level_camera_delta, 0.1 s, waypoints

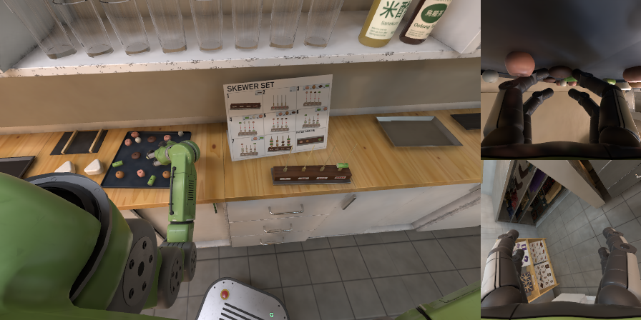R 641 559 -108, 43 66 -62, -70 67 24, 126, tips 18 -74 147, 18 74 147, -18 74 147, -18 -74 147. L -338 628 527, -64 57 51, -62 0 -78, 34, tips 18 24 146, 18 -26 147, -18 -20 146, -18 21 146. Base. Head 19 52. Camera 660, 0 79 61, 100 0 0

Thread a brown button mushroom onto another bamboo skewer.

R500500500501499500500t500500500i500500500m500500500r500500500 L500502499499500499485t500496499i500507498m500502499r500498499 B500499500 E505499
